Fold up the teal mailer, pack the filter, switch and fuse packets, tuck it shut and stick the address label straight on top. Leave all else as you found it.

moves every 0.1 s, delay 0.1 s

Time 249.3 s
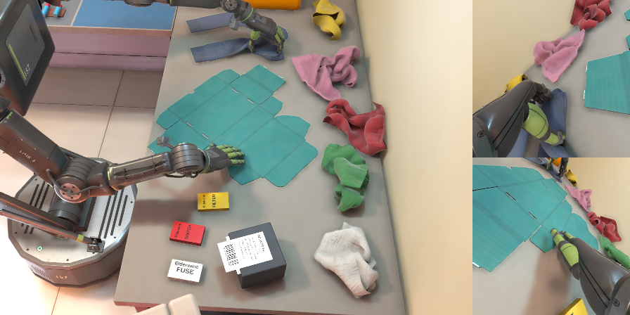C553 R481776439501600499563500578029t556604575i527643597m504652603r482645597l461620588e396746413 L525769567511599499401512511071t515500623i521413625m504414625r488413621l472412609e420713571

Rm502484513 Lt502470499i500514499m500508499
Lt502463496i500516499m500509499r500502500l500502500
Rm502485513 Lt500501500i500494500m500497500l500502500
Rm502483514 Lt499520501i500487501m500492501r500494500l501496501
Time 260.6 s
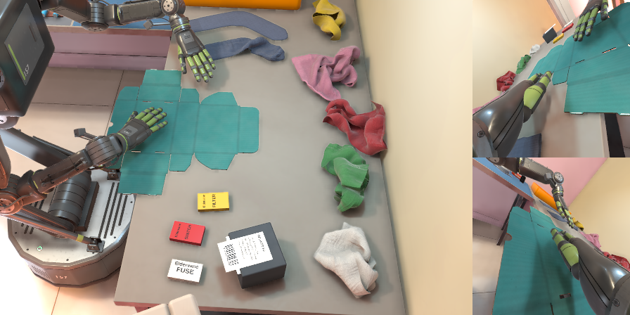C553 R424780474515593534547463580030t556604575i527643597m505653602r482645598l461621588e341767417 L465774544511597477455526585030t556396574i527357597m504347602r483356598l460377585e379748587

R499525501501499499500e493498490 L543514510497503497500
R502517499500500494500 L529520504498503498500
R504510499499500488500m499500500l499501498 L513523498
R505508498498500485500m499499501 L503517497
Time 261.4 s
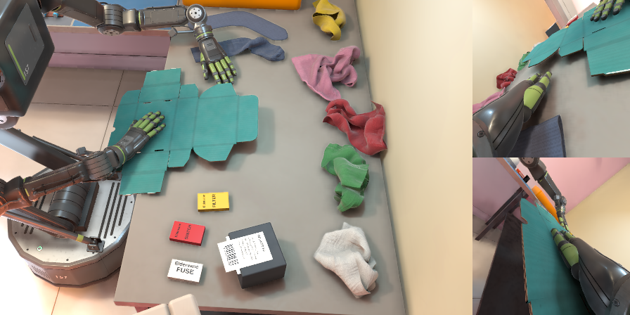C553 R428788475542584535533450580030t555604574i527645595m505655600r483646597l460622587e333766413 L478784545512595473459530586030t556396574i527357597m504346601r483356598l460377585e391747579

R506505498498501488500i500497503m499497503l499502496 L500500497
R504504498r499498502l499502496 L504500485500502500500
R503504499498500498500i500499501m499497503l499502496 L509500471500504500500m500501501
Ri500497503l499503495 L511500464501505500500
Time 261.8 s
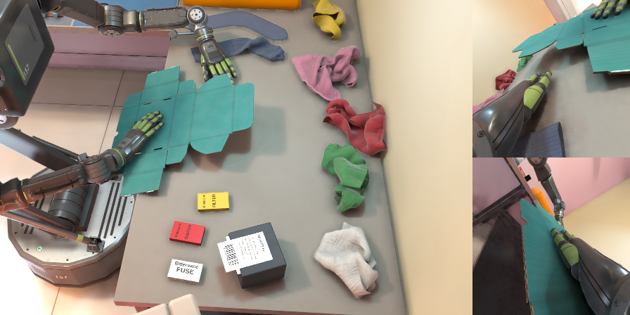C553 R430789475554577534526446580030t555604574i527644595m504654601r482645597l460622586e331765412 L479784541512595472461530587030t556396574i527357597m504346601r483356598l460377585e392747578

Rl500502497 L509500462501504500500
R501503498t501499501i500496504m500496504r500498502l500499500 L506500463500503500500
L505500463500503500500m500501502
Ri500496504m500496504l500501499 L504500462500503500500
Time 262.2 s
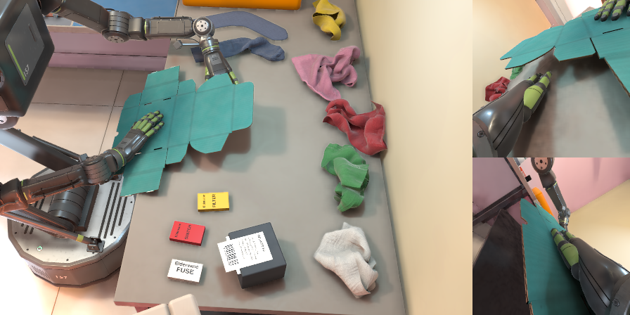C553 R431789475555576534525446581030t555604574i527644596m504654601r482645597l460621587e331765412 L482784526511595472465530589030t556396574i527357597m504346601r483356598l460377585e398747570

Ri500496505m500496505r500498502 L503499464m500502502
Rm500497504l500502497 L502500477501501501500m500501500
Rm500496505r500498503l500502497 L501500492
L500500500500500500500m501501501
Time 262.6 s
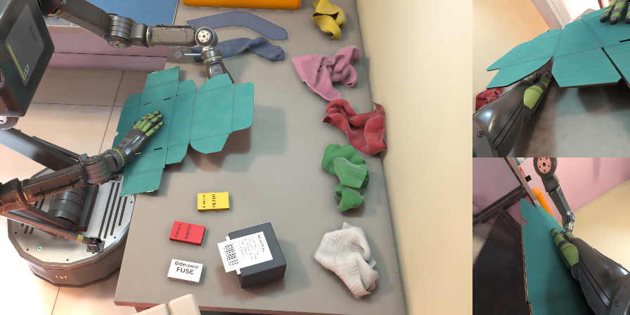C553 R431789475554576534525446581030t556604574i527644596m504654601r482644598l460622587e331765412 L483783514509596472468529590030t556396574i527357597m504346601r483356598l460377585e401747563

Lm501502503
R501504498498501503500r500499501l499502497
R498503499498501508500
R496502499499500514500
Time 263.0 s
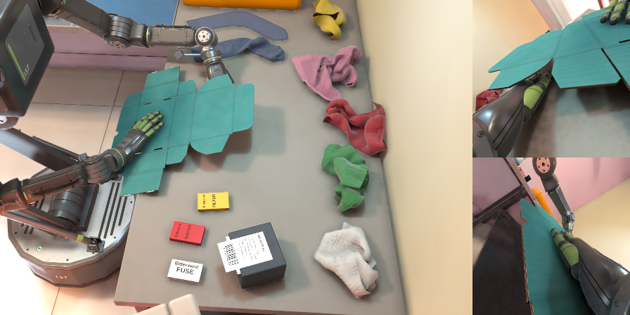C553 R430789475553578535526446580030t555604574i527644596m504654602r482645598l460622587e331765412 L483783514510595472468530590030t556396574i527357597m504346602r483356598l460377585e401747563

R495501499499500518500e509503507
R495501498498501520500t500499501r501499501l500502498e511503508
R497503498498501521500t499500500l500501498
R500505498498501521500t500500499 L501500499
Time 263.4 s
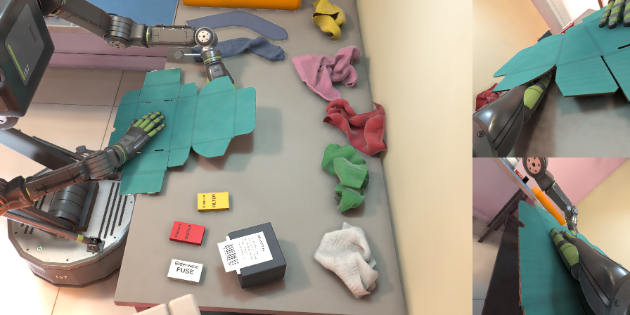C553 R427788475531588536539453579031t555603575i528643597m505654601r483646596l461623585e336766414 L483784514510595471468530590030t556396574i527357597m504346602r483356598l460377585e401747563

R504506498498502517500 L506500498501501500500
R509507498497503513500i498496504m498495506r499497504l499499500 L511500497501502500500
R512508498497503509500i497496505m497494507r498496505 L514500497
R512509498i496496505 L513500497501501501500
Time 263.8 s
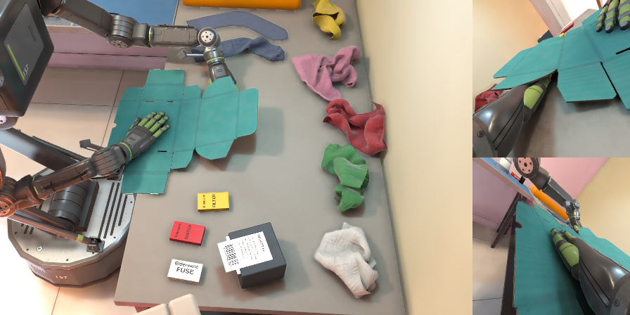C553 R428787475519590538546457578031t556603574i529644596m506655600r484647595l461624583e340766414 L486784513510595471469530590030t556396574i527357597m506346602r483356598l460377585e403745562

R508508498496502505500m496494507r497495505l499497504 L508499498m498503502
Ri496496505r498495505l500496504 L503499499501500500500m498503503r499500500
Ri496495506m496493507r498494506l500497504 Lm497503503
Rm497492508l500499502
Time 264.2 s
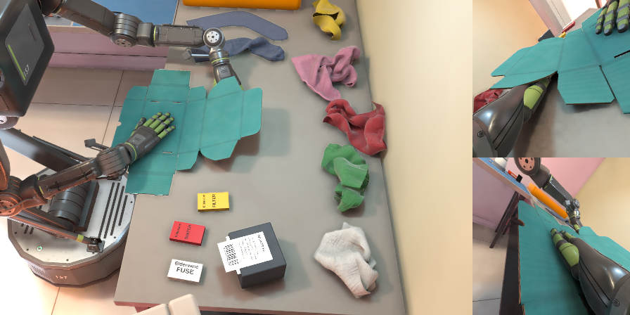C553 R431787475519591538547458578031t556603574i527644596m505655600r483646595l460623584e343767415 L489784513509595471470530591030t556396574i527357597m506347602r482355598l460377585e407742559

Ri497494506m497493507r498495506l500499502
Rm497493508r498495506 Lm497503504
Rr498494507 L501500500
Ri498495505m497492508 Lm497503503
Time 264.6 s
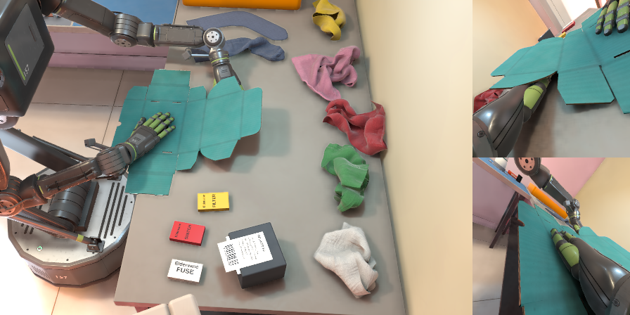C553 R431787476519590538547457578031t556603574i526644597m504654601r482646596l459623585e343767415 L489783513509595471470530591030t556396574i527357597m505347602r482355598l460377585e407742559

hold
Rm497492508l501499501
hold
Rr499494507 Lm498503504
L498493500
Rr499494506 L494479499501502500500m498503503
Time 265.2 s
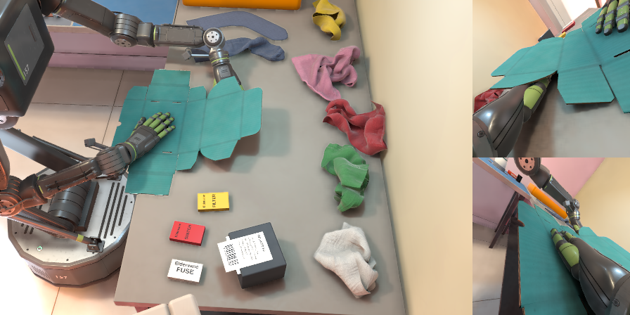C553 R431787476519590538547457578030t556603574i526643597m504654601r482646597l460623585e343767415 L489783513509595471470530591030t556396574i527357597m504347602r482355598l460377585e407742559

Rr499493507 L486470498500505500500m499501501
Rm497492509 L474470498500508501500m502498498
Rr499494506 L465478498500511501500t499499500m502497497
L462486497500514500500t501500499
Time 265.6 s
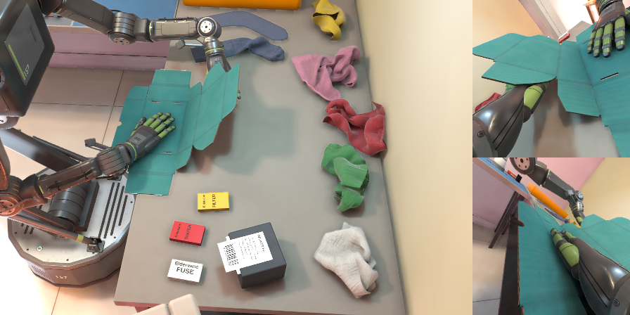C553 R431787476519590538547457577030t556603574i526643597m504654602r482645597l460623585e343767415 L481773512506596471478529593028t553396575i527357597m503348604r482355598l460377585e404743564

Rm497492508r499494506 L461495497500515500500
Ri499496504 L462503497500515501500t505501499
Rm497493508l501500501 L462513498500513500500t504501500
Rm498492508 L462522499500508500500t505502500
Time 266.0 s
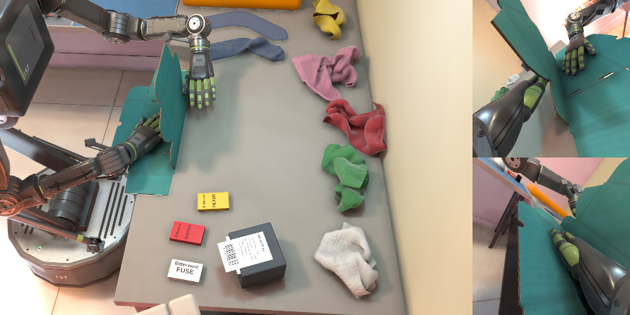C553 R431787476519590538547457577030t556603574i526643597m504654602r482645597l460623585e343767415 L464771511500595470498530595027t551394574i527357597m504347602r482355598l460377585e399747568

Ri499496505m498493508r500493507 L470522500501504500500t507503501
Rl501497503 L486512500t509504501
Rm498493507l501496504 L503500500501500500500t512505502
Rm498492508l500498502 L520488500501496499500t513506503
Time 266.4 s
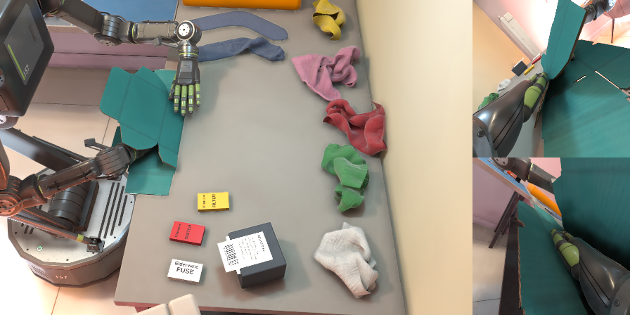C553 R431787475520590538547457577030t556603574i527643597m504654602r482645597l461622586e343767415 L455776511498595469501531595026t548393573i527357597m504347602r482355598l460377585e391751571

Ri499496504r499493507l500500499 L532484503501492498500t515507503
Rm498492507 L537489507501488498500
Rl499500500 L535499512501486499500t507504501
Rr499493508l500499501 L531507518501486499500t503502500
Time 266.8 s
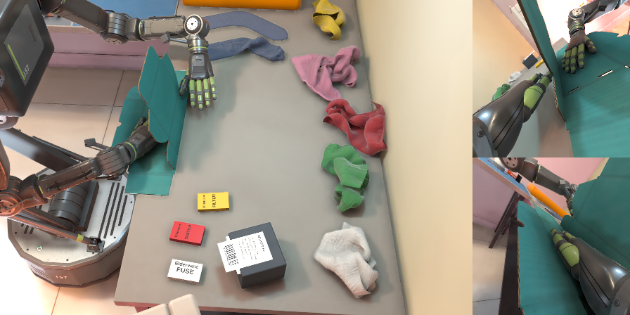C553 R431787475519590538547457577030t556603574i527643597m504653602r482645597l461623585e343767415 L467772514502596471489529595032t561399575i527357597m504347602r482355598l460377585e397748569

Rm498491508l500499501 L522508528500489499500
Ri499497504m498492508l499500500 L509504539501493500500t496497499
R500501495496500505500 L499499546501496500500
R501485489496497505500m498493507r499494507l499499501 L494497549502498500500t494497499
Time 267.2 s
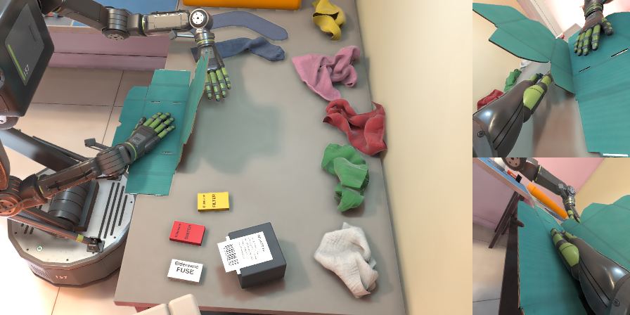C553 R431787475519590538547457577030t556603574i527643597m504653601r482645598l460623585e343767415 L475775527506596472476529593032t561399575i527357597m504347602r482355598l460377585e397746572

R504480481497491505500i499496504m498493508l500500501e525495485 L492496549502498500500t496498500
R507487473499486503500i500501498m500497503r500498502 L492495548
R509496469500482502500i501503496m502505496r501505494l501500500 L493498537501501500500
R510499467501481502500i501504496m502507493r501506493 L495503517500504500500
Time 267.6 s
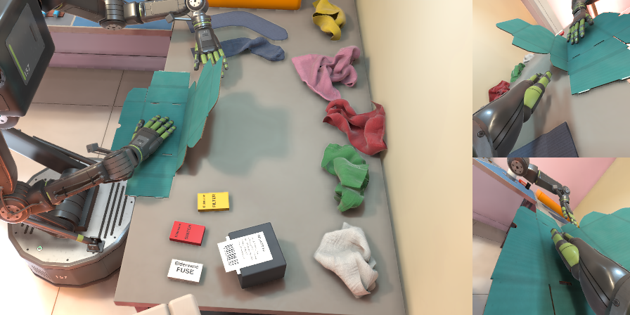C553 R433782467510592538536461585025t556603574i526640600m502646609r482639604l460623585e351765409 L472774548507596474474527593030t556396575i527357597m504347602r482355598l460377585e392743583

R510501468501481502500r501504495 L497507503499507500500t501500500
R510505470501482501500r500501498l500499501 L497508498498508500500
R508512478501486501500l499502497 L497508498498508500500t499500500
R503523489501493500500i500501499l499503496 L497507499498508500500t497499500
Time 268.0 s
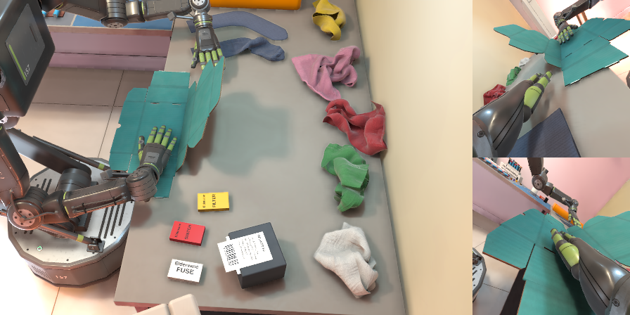C553 R437784453496591541511459591030t556603574i527644597m504653602r482644598l461619590e367758401 L471777550504596471485529594030t557397574i527357597m504347602r482355598l460377585e395741583

R500524497 L497505500498506500500
R498516500499500501500i500501499r500499502 L498502499t499499500
R497511500t503499500i500499501r500499502
Rr500498503l498498502
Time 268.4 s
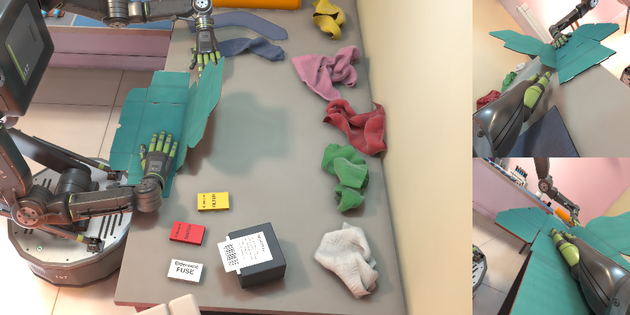C553 R438788453498589545508456589032t556604574i527645595m504656599r482648594l461625583e368758402 L470779550503595469490531594029t556396574i527357597m504347602r482355598l460377585e397741581

Rt502499501m501497504r500497504l498496504
Ri500499501m501496505l498496504 L497501489t501500500
Rt500500501i500498502l498497502 L492503471t499500500
Rt498501501m501495506r500497504l498495504 L484503465
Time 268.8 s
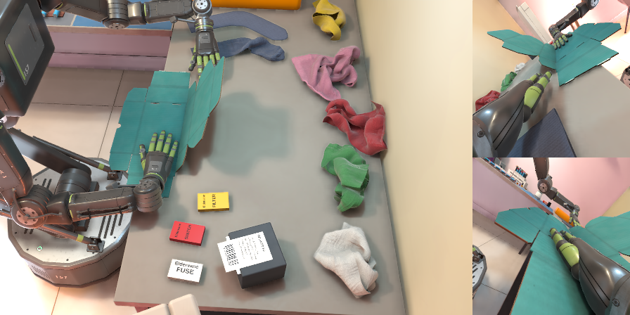C553 R438788453498589545508455589032t558603574i527645595m504655599r482647595l461625583e367758402 L468780544503595469490531594029t556396574i527357597m504347602r482355598l460377585e395743580

Rt496501501i500497503l497497501 L476501474
Ri500497503m501495506r500496504l498495503 L470499486501502500500
Rt496501500i500496503r501495505l498497501 L468496494502506500500
Rr501496505l498499499 L470492494503505499500
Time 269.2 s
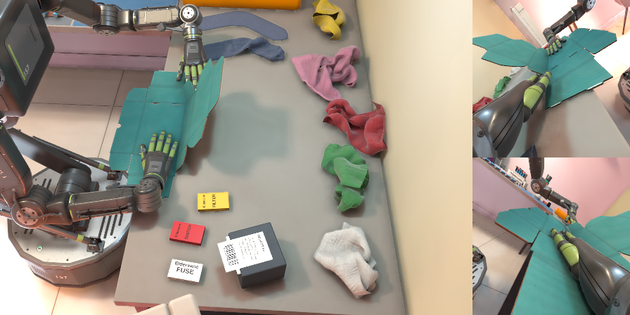C553 R438788453498589545508455589031t555604574i527644595m504655600r482647594l460624582e368758402 L457779537502596471493529595029t555396574i525357597m504347602r482355598l460377585e385749582

Ri501498503m501494506r501493507l498498501 L472489488505499497500
Rt497501501i500497505m501494507 L475490482505493494500i502499500
Ri500496505m501493508l499498503 L481494479503490491500i502499499
Rt499500501m501492508l500498503 L487498478502488490500m502499499
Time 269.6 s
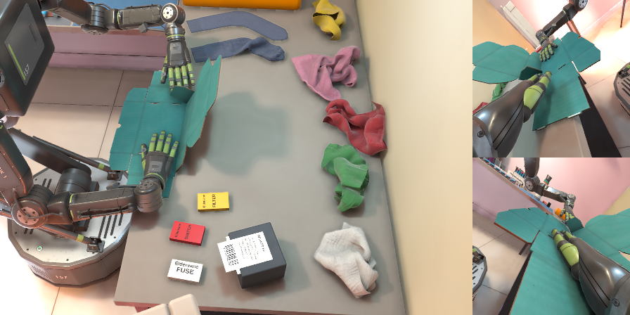C553 R438788453497589545508455589030t553605574i527644596m504655600r482647594l458624581e368758402 L447776532509597477489524596029t555396574i527356597m503348603r482355598l460377585e376751586

Rt501500500l500498504 L491500479502487490500i500501500
Rt501500500i500496505m501492508r500493508 L493501480502487490500i500501500m502499498
Ri500495505l500497504 L496502481502487490500i500501500m502499498
Rt501500500i500496505m501492509r500492508l501497504 L498504482503486490500i500497496
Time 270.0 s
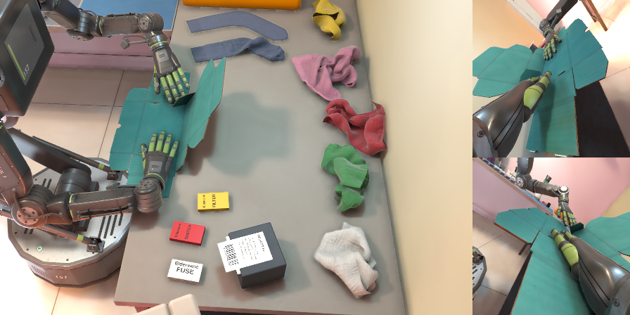C553 R438788453497589546508455589029t554605575i527644596m504654600r482646595l459624583e368758402 L444777524529594485471524593027t555396574i527361602m505347602r482355598l460377585e360757582

Rr501492509 L500505483503486490500
Ri500496505m501492509l501497504 L501505484503486491500m500500501
Rt498501500l501497504 L503506485504486491500
Rt501500500r500491510l501497504 L503505489504489493500m499500500
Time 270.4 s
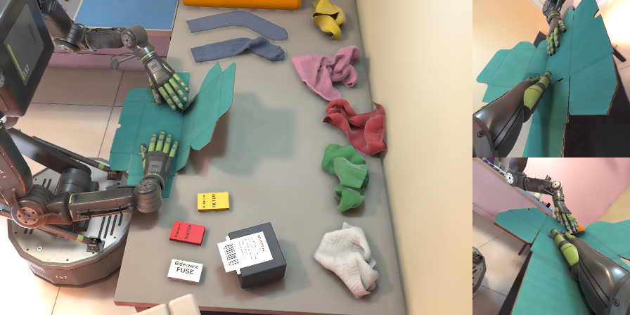C553 R438788453498589546508454589030t555604574i527644597m504654601r482646596l459624583e368758402 L444778518542590495457525587028t555396574i526360601m506346602r482355598l460377585e353762575

Rm501491509l501496505 L502502495m499499499
Rt499500500i499496504 L501499503500502501500
Rt502499500l502496505 L500497510498509506500m499500500e513492521
Rt501499500 L499495515497513509500
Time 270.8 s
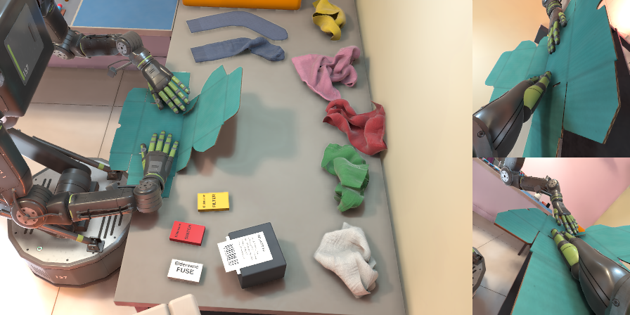C553 R438787453498589546508454589029t554604574i527643597m505653602r482646597l459623584e368758402 L445779517545589498455525586029t555396574i526359601m505345600r482355598l460377585e350764570

R497512499t502499500l502496505 L498494516496514511500
Rr500491509 L500494517496514511500i500501500
Rt502500500i499497503 L502495518497514511500i500497496
Rm500492509 L505497520497513512500m500501501
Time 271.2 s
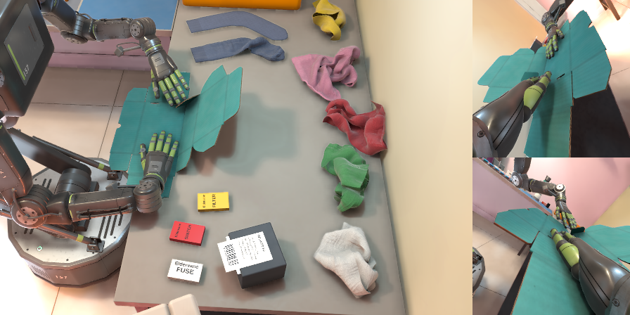C553 R438787453498589546508454588030t556603574i527643598m505653602r482645597l460623585e368758402 L444777524530594485470524592028t555396574i526361603m504346601r482355598l460377585e358758582

Rt500501500l502497504 L506498521497512513500
Rt498501500 L503499523497511512500
Rt499500500m500493507l502495505 L497500524496509511500
Rt496501500r500490510l502493507 L484501523495506508500
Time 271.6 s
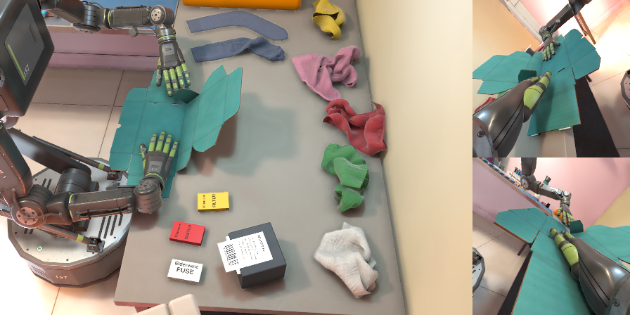C553 R438788453498589546508454588030t557604574i527643597m505654602r482645597l460624585e367758402 L444776533510597477483525595028t555396574i526359601m504347602r482355598l460377585e369751588

Rt499500500l501494506 L468502518494504504500i500501500
Ri499498503m500492508l501496504 L458502507494502501500i501497496
Rt499501500 L457502491495502499500e459505502
L461503478495503499500
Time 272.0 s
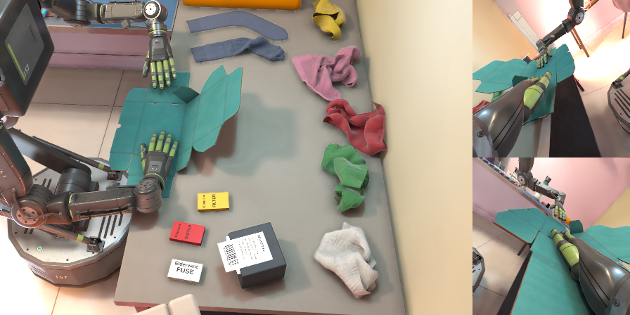C553 R438787453498589546508454588029t555604574i527643598m504653602r482645597l460623585e368758402 L430777538504595468486533594028t555396574i526360602m504347602r482355598l460377585e359749594

Rt501500500i499498502 L466503468495504500500
L469503463496503500500i500497496
Ri499499501 L469503462496503500500i500501500
Rt501499500 L468503462495503500500i500497496
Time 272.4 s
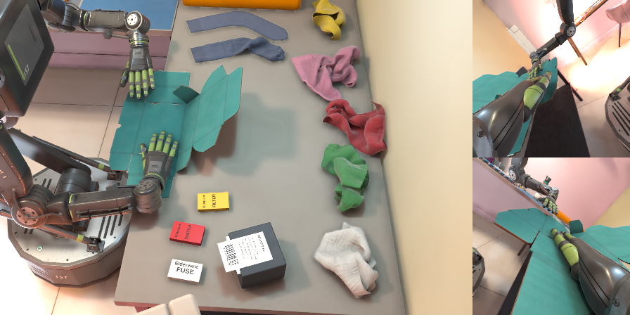C553 R438787453498589546508454588029t556604574i527643597m504653602r482645597l460623585e368759402 L415778525504592462491539592028t555396574i527359601m504347602r482355598l460377585e346753590

Rt501499500m501493507r501490509 L469503462495504500500
Rt500499500 L469504462496503500500
Rt499500500 L469506462496502500500e476507481
Rt500500501i500498502r501490510 L468509462495502500500i500501500e474506478
